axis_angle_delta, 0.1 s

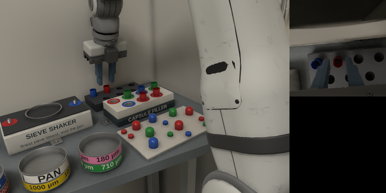R 601 -45 66, 25 1 -97, 3 -100 0, 27. Camera -38 210 305, 78 -47 -41, -54 -84 -5

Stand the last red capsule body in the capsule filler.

position: 0.0 -0.1 -0.4; gripper: 2.8
